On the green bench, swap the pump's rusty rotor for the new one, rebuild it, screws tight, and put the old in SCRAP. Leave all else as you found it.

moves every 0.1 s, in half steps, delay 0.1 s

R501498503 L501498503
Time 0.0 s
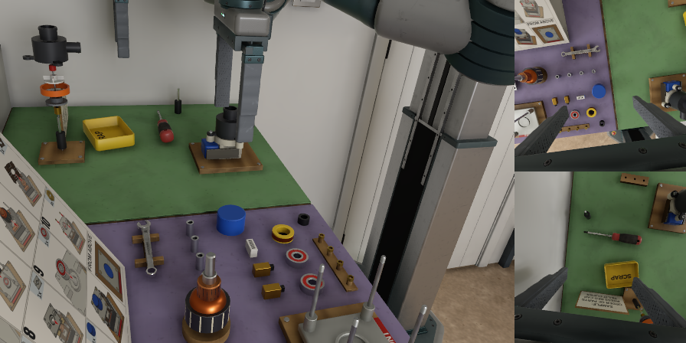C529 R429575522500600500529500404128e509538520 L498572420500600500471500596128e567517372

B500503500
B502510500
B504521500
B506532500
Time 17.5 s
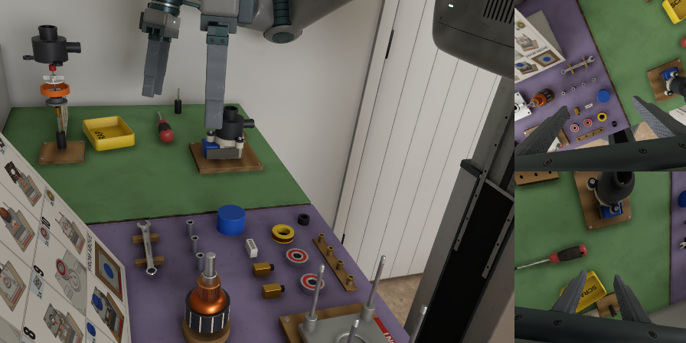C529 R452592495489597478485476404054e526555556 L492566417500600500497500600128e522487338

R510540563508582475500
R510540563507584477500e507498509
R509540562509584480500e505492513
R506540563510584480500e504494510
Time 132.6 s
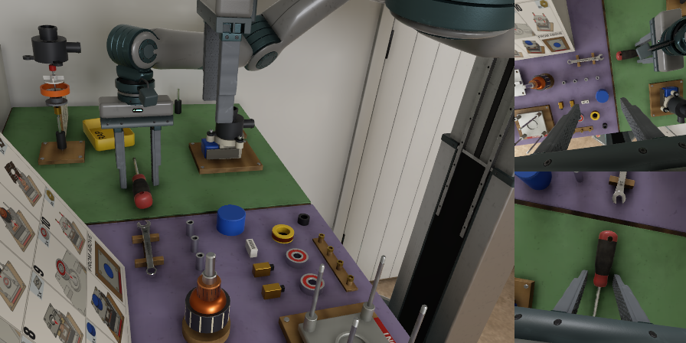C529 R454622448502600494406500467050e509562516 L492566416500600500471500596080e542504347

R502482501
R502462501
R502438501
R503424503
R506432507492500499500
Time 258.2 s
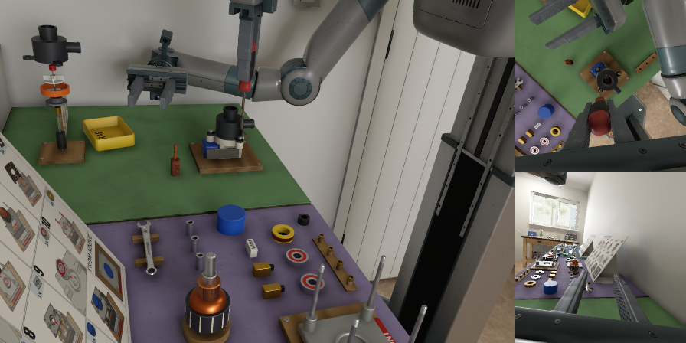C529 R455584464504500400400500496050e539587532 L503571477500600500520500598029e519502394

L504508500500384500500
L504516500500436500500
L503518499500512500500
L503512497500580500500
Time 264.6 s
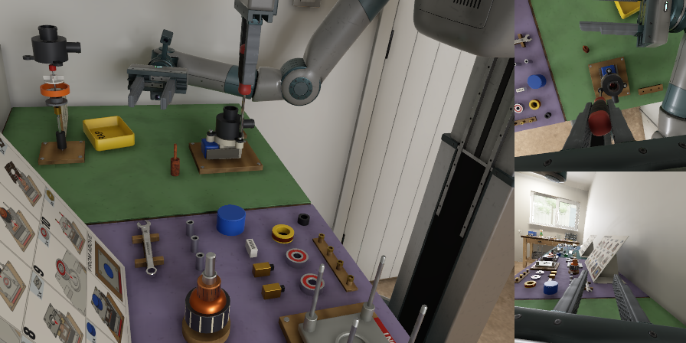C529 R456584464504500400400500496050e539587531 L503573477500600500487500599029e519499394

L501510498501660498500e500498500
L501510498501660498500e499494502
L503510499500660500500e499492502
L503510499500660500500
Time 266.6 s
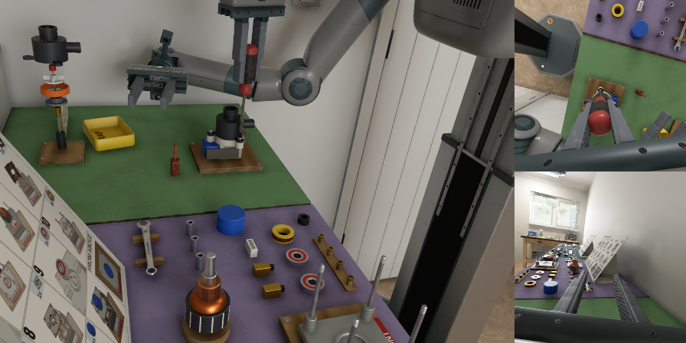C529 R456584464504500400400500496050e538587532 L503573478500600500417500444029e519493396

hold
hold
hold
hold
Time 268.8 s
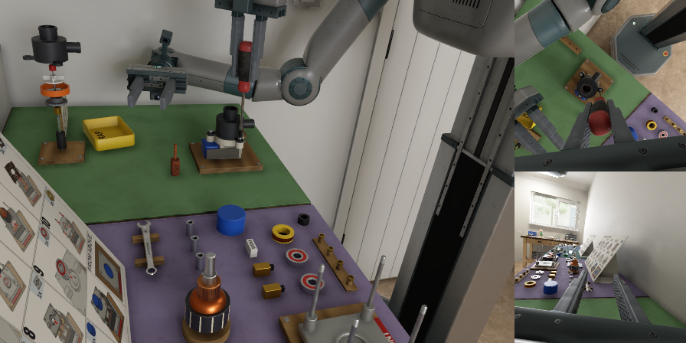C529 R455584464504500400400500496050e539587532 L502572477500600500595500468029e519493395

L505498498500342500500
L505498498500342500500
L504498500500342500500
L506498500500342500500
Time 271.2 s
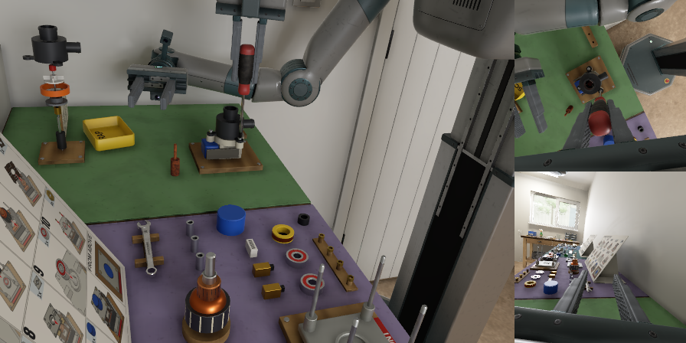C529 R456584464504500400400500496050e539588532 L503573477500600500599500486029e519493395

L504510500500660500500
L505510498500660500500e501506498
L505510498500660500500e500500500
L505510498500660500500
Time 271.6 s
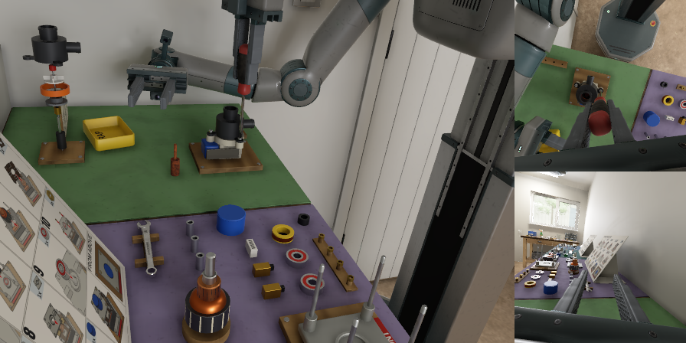C529 R456584464504500400400500496050e538588532 L503573478500600500554500416029e519493396

L505510498500660500500
L505510498498660499500
L505510498498660499500
L505510498498662499500e499504502
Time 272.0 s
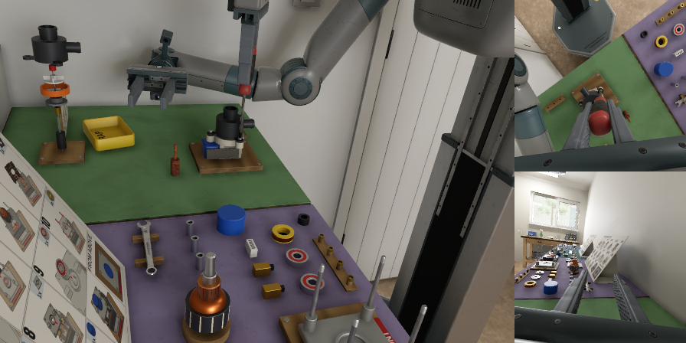C529 R456584464504500400400500496050e539587532 L503573478499600500473500404029e519492396

L503510497500658500500e500502500
L503510497500624500500
L503510497500578500500
hold
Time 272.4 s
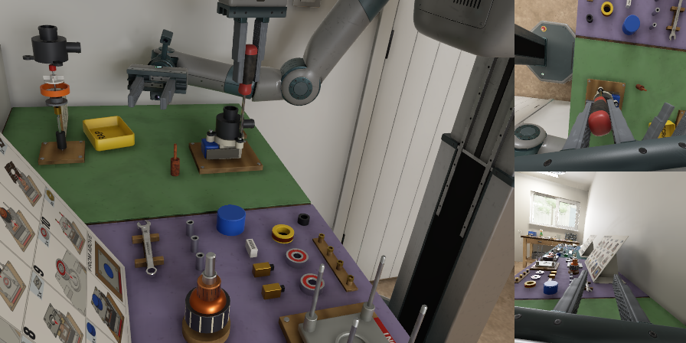C529 R456584464504500400400500496050e538587532 L503573478500600500412500453029e518491396

hold
hold
hold
L503498499
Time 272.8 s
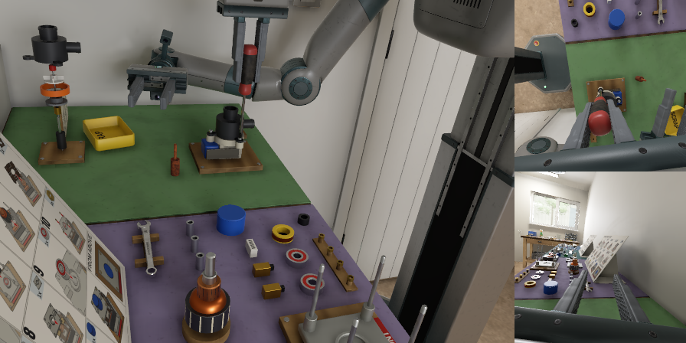C529 R456584464504500400400500496050e538587532 L503573478500600500406500467029e518491396

L501488498500496500500
L501486498500456500500
L501486498500410500500
L502492496500370500500e500498500
L502496496500352500500e500498500
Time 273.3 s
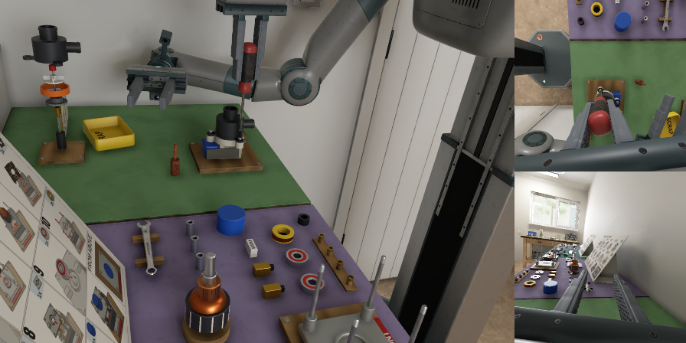C529 R455584464504500400400500496050e539587532 L503572478500600500413500451029e518491396

L501498498500344500500
L501498498499342502500
L501498498499342502500e500502500
L502498496499342502500
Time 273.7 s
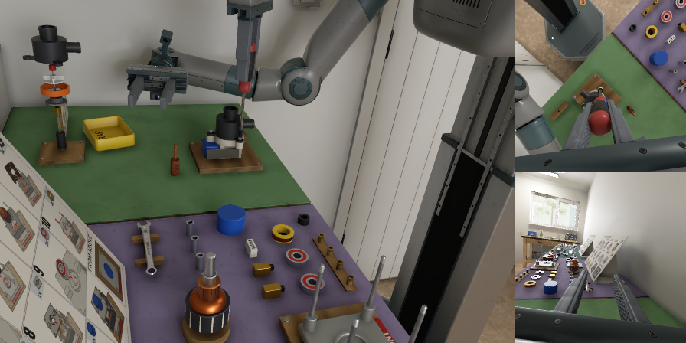C529 R456584464504500400400500496050e539587532 L503572478500600500476500403029e518491396

L502498496500342500500e500500500
L504498495500342500500
L504498495500342500500
L504498495500342500500e501498498
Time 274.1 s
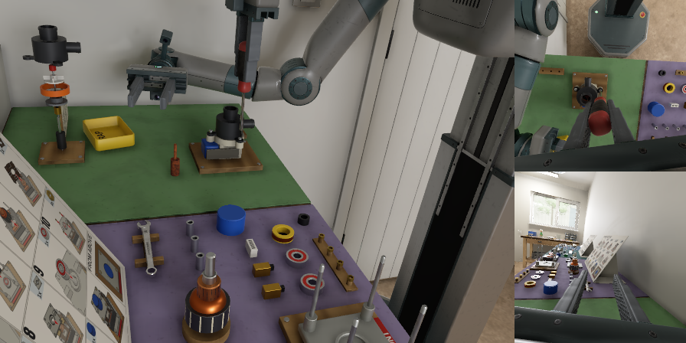C529 R456584464504500400400500496050e539587532 L503572478500600500557499418029e519490396

Re496500498 L503498497500342500500
L503498497500342500500
L505496498500342500500
L505498498500342500500
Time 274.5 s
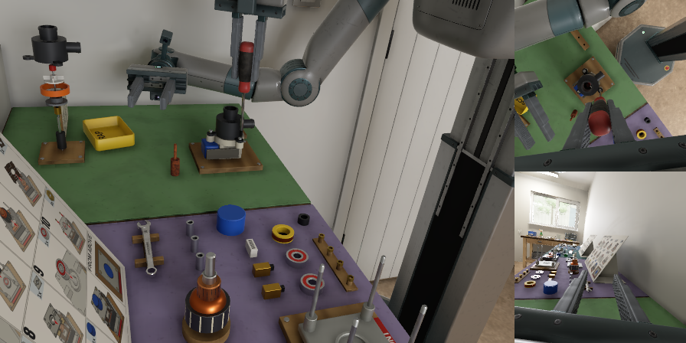C529 R455584464504500400400500496050e539588532 L503572477501600500599499488029e519490395

L505498498500342500500
L505498498500342500500
L507498499500340500500e500502500
L506498500500340500500
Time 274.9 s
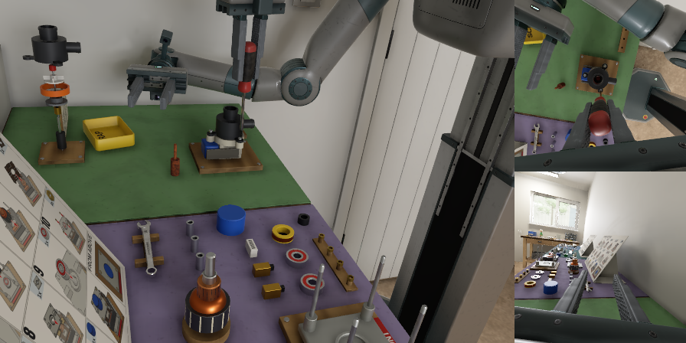C529 R456584464504500400400500496050e539587531 L503572477500600500574500567029e519490395

L506498500500342500500
L506498502500342500500e500498500
L504498500500348500500
L504508500500384500500
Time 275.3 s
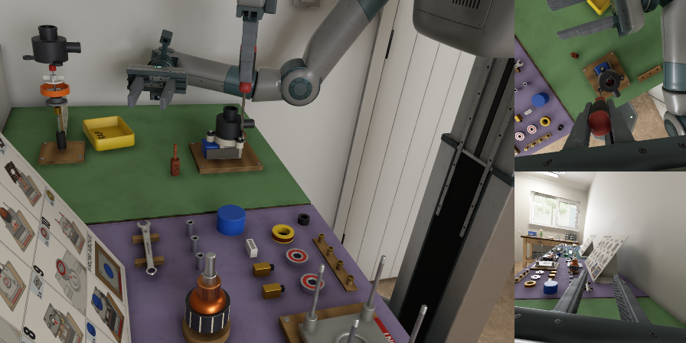C529 R456584464504500400400500496050e539587531 L503572477500600500498500600029e519490395

L503518499500434500500
L503518499500496500500
L503512497500544500500
L503510497500574500500
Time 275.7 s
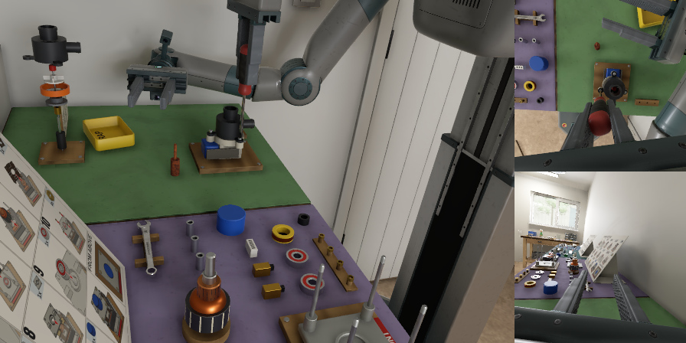C529 R456584464504500400400500496050e539587531 L503573478500600500453500588029e519491395

L503510497500590500500
L502510496501596498500e501506498
L502510496501596498500
L503510497501574498500
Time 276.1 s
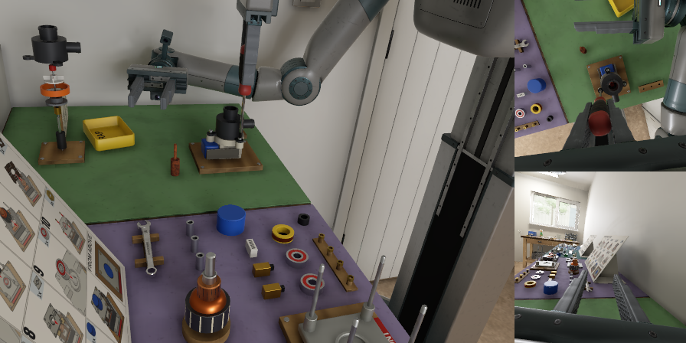C529 R456584464504500400400500496050e539587531 L503573477500600500490500600029e519491395

L503510497500548500500
hold
hold
hold
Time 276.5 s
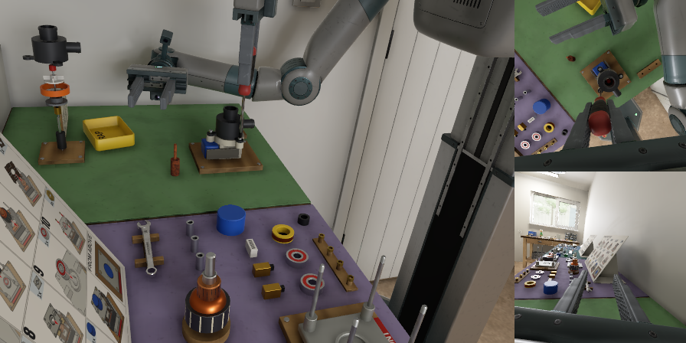C529 R456584464504500400400500496050e539587531 L503573477500600500520500598029e519491395

hold
L503498499
L503488499500504500500
L503478497500486500500
L500470496500466500500
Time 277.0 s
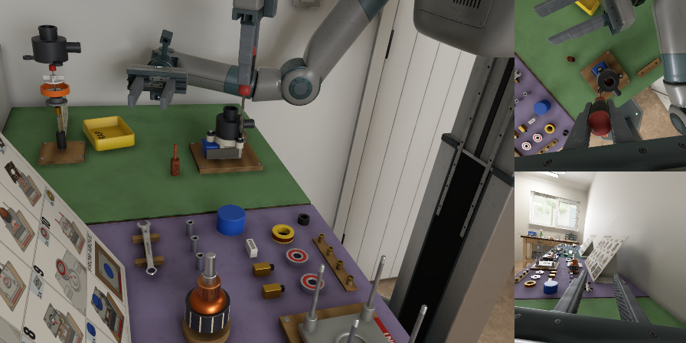C529 R455584464504500400400500496050e539587531 L503573477500600500521500598029e519491395

L497470492500446500500
L494482489500436500500
L488490486500434500500e502494490
Re496498498 L480494485500434500500e501494492
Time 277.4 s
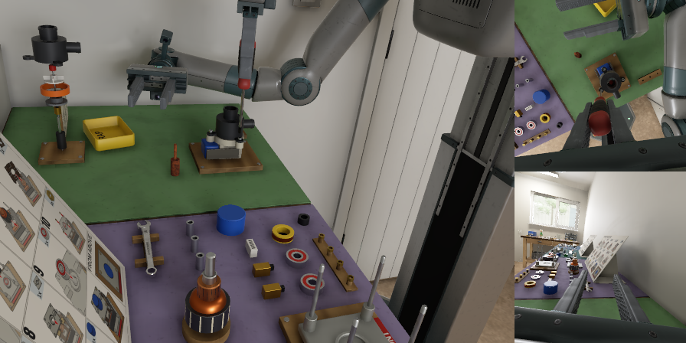C529 R456584464504500400400500496050e539587531 L503570476500600500499500600029e519489394

L473494487500434500500e501492498
L470496489500434500500
L466494492500434500500
L464496498500432500500
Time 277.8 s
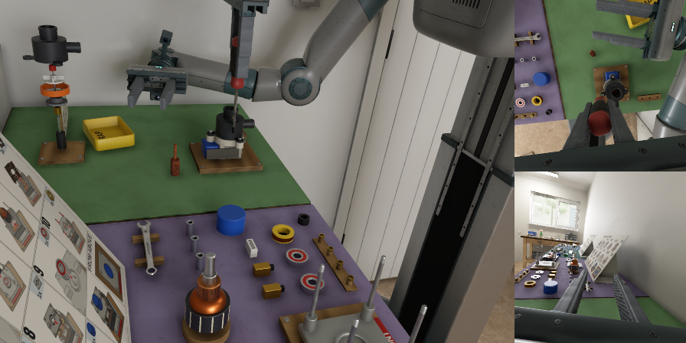C529 R455584464504500400400500496050e539587531 L499569475500600500463500593029e519488393

L465496507499432502500
L464498513499434502500
L467500521501434503500
L472500525501434503500
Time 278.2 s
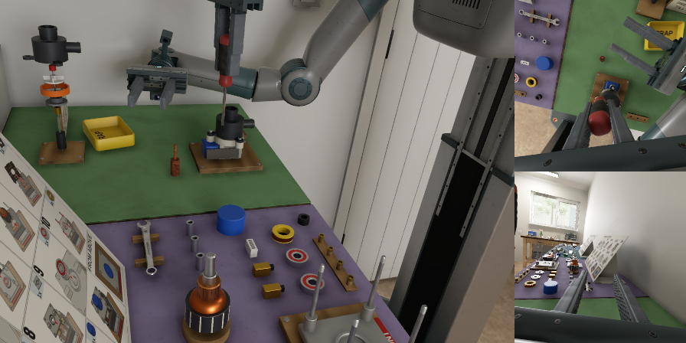C529 R455584464504500400400500496050e539587531 L493569475500600500432500574029e519488396

L478500526502434501500e493500536
L485500526500434500500
L490500524500434500500
L495502522500434500500
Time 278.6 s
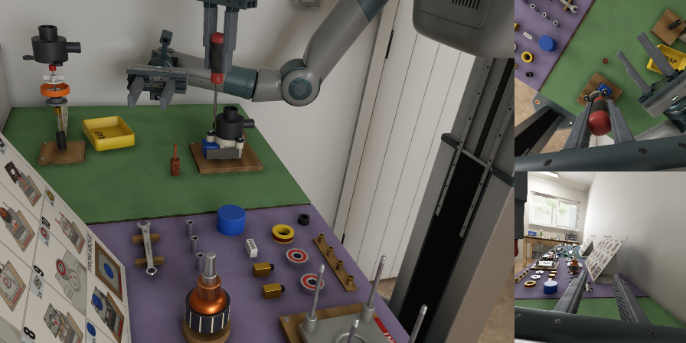C529 R455584464504500400400500496050e539588531 L488569479500600500411500545029e518488401

L498500516501434503500
L500500511501436503500
L501498507501452503500
L503498503500472500500
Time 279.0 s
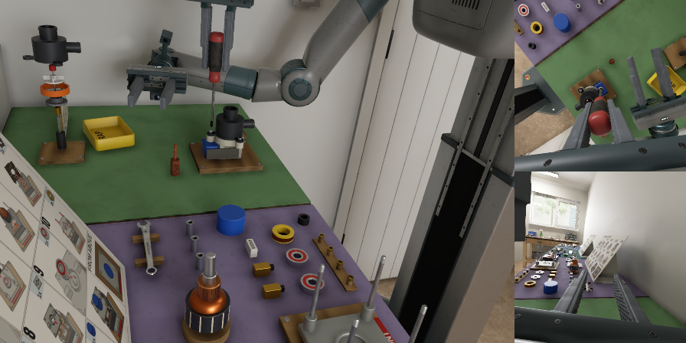C529 R455584464504500400400500496050e539588531 L487570483500600500401500511029e517488404

hold
hold
hold
hold
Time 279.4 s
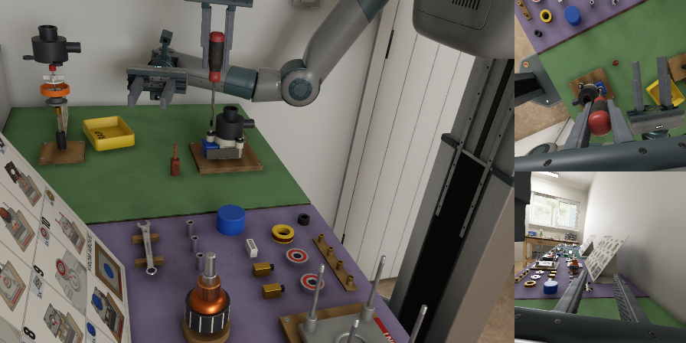C529 R455584464504500400400500496050e539588531 L487570483500600500400500499029e517488405

L503502497
L503508497
L503514497
L503516499
L503516499
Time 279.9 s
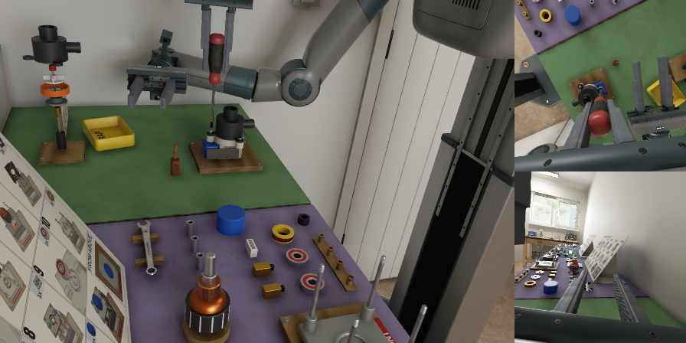C529 R456584464504500400400500496050e539588531 L487571483500600500400500499029e517489405

L503516499500508500500
L503512497500548500500e499512502
L504510495498594499500e499512502
L504510495498632499500e499512502
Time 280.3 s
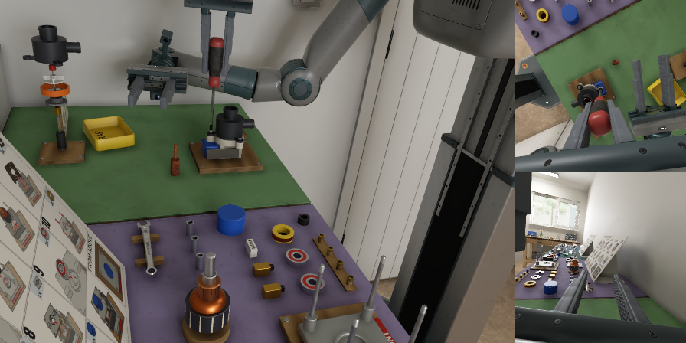C529 R456584464504500400400500496050e539588531 L487573483499600500400499504029e517490405

L502510494498650499500e499512502
L502510494498656499500e497512501
L502510494498658499500e500512500
L502510496498660499500e499512502
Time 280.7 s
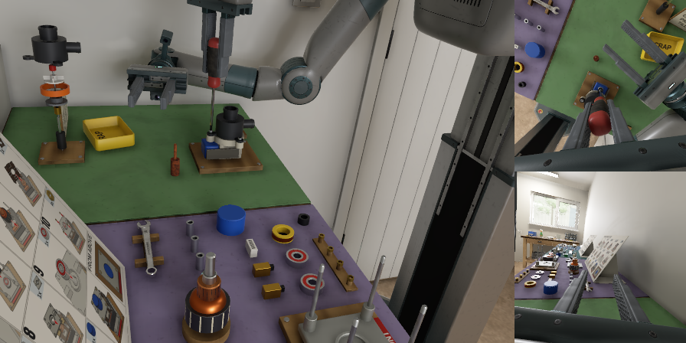C529 R456584464504500400400500496050e539586531 L487573483500600500429500570029e517491405

L502510496500660500500e499512502
L500510496500660500500e499512502
L502510496500660500500e499510502
L501510498500660500500e499510502
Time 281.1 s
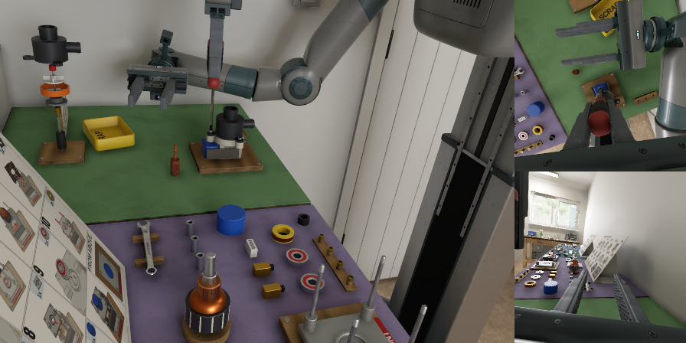C529 R456584464504500400400500496050e539587531 L487573483500600500506500600029e517491404

L501510498500660500500
L500510500500660500500
L502510501500660500500
L502510501500660500500e499508502
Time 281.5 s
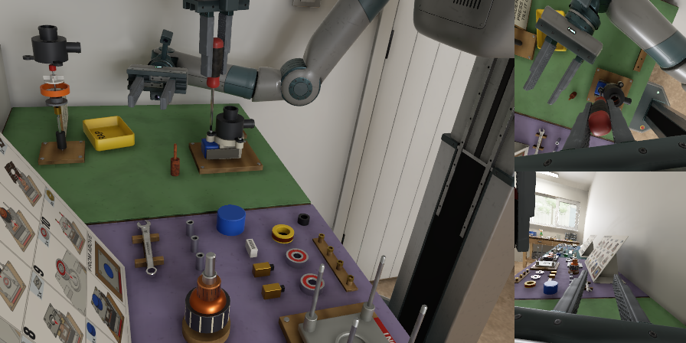C529 R456584464504500400400500496050e539587531 L486573483500600500579500561029e517492405

L504510502500660500500
L504510502502660501500
L504510502500660500500
L504510500501660498500e501508498
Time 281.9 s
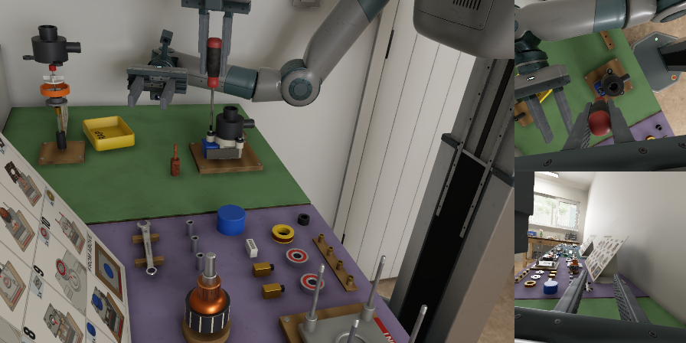C529 R456584464504500400400500496050e539588531 L486573483500600499598500481029e517492405

L504510500501658498500
L506510500501658498500
L507510499501658498500
L507510499501660498500e500510500
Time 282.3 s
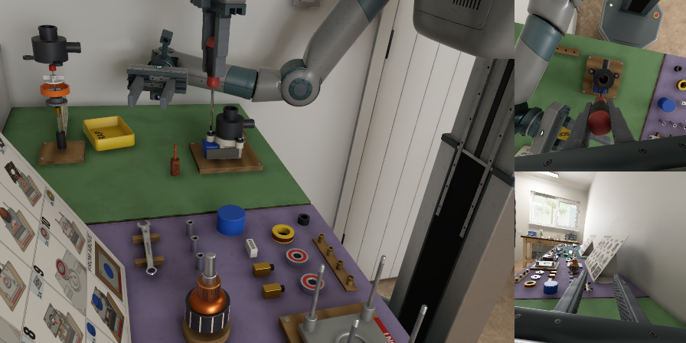C529 R456584464504500400400500496050e539588531 L486573483500600499551500414029e517493406

L507510499501660498500e500506500
L507510499501660498500
L508510497501660498500
L506510496501658498500
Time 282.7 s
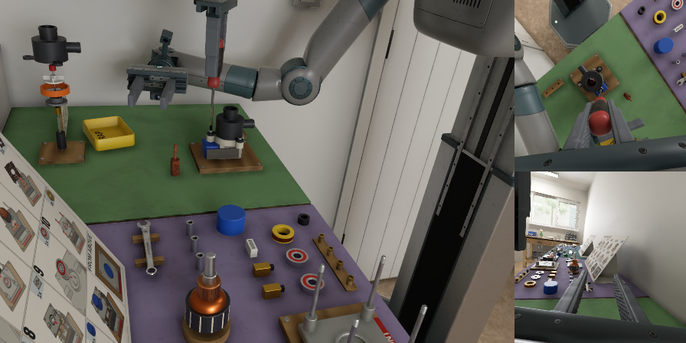C529 R456584464504500400400500496050e539587531 L487573484499600500468499405029e517493405

L506510496501626498500
L505510498501580498500
hold
hold
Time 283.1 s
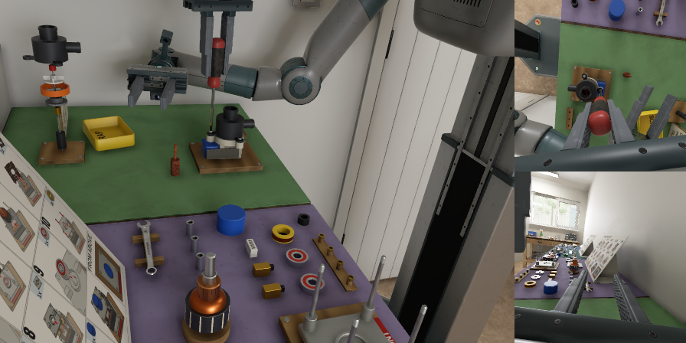C529 R456584464504500400400500496050e539587531 L487573483500600500414500449029e517494405

hold
hold
L503498497
L503488499500492500500e499490502
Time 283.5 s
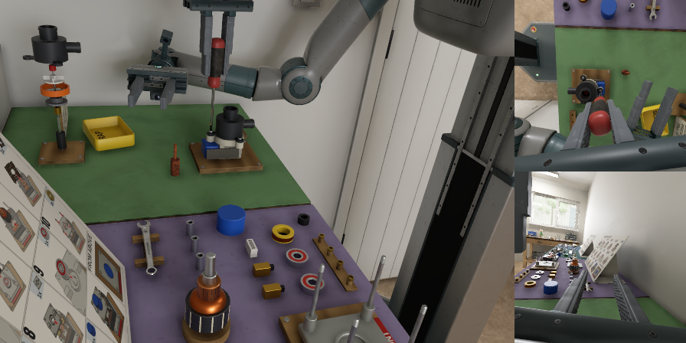C529 R456584464504500400400500496050e539587531 L487573483500600500411500454029e517494405

L501486498500454500500e498488504
L501486498500408500500e500488506
L503490499500370500500e498494504
L503496497500350500500e498498504
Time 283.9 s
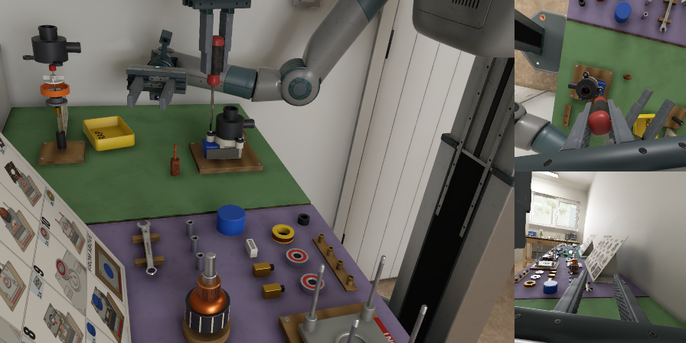C529 R455584464504500400400500496050e539587531 L486572483500600500427500432029e517492405

L502498496500344500500
L500498496500342500500
L502498496500342500500e497500501
L502498496500342500500
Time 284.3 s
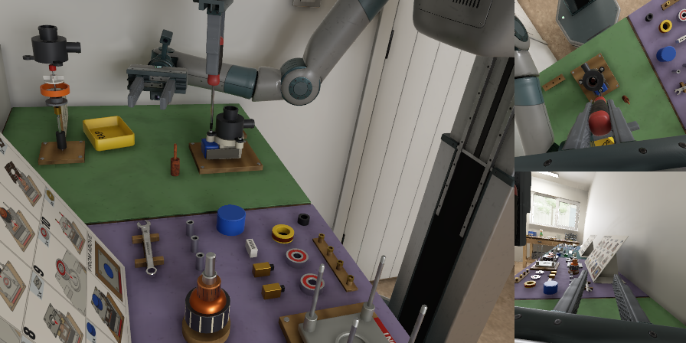C529 R455584464504500400400500496050e539587531 L486572483500600500501500400029e517492405

L503498497500342500500e501494503
L504498495500342500500
L504496495500342500500
L504496495500342500500e500496500
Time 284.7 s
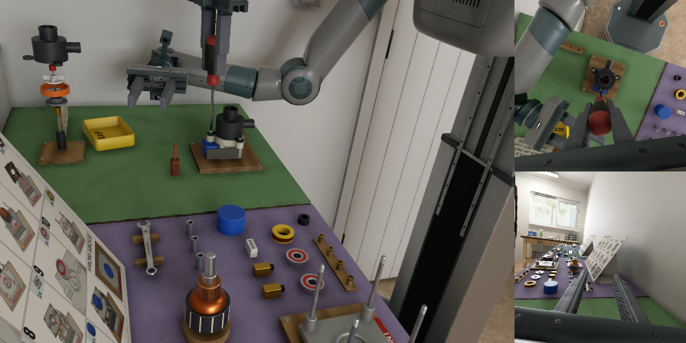C529 R456584464504500400400500496050e539587531 L486572483500600500576500435029e517491405

L505496498500342500500
L505498498500342500500e498494504
Re496500500 L507498499500342500500
L507498499500342500500e500490506
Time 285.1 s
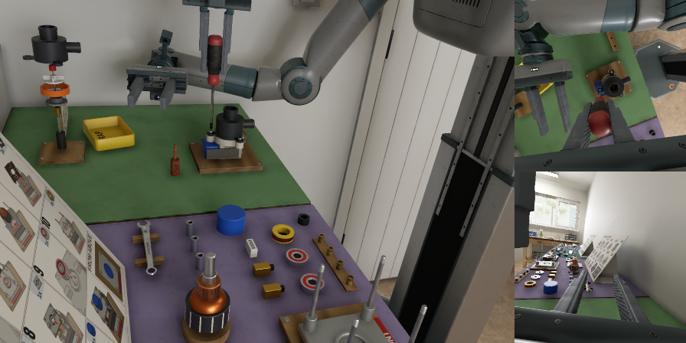C529 R455584464504500400400500496050e539587531 L486571482500600500599500514029e517491404

Re496506500 L507500499500342500500
L504496500500342500500
L504496500500342500500
L504498500500342500500
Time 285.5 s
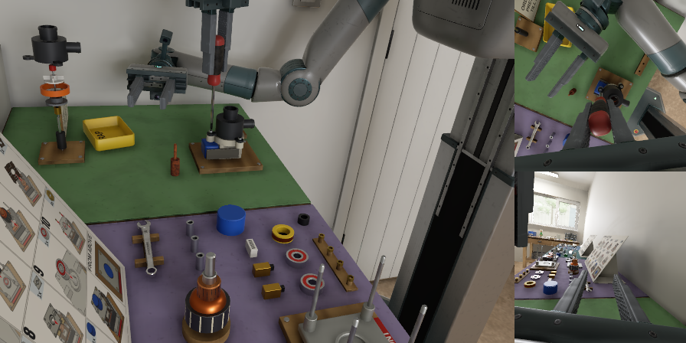C529 R455584464504500400400500496050e539588532 L487571483500600500555500583029e517488405

L504498500500342500500
L504498502500342500500
L504498502500346500500e500494504
L504508502500384500500
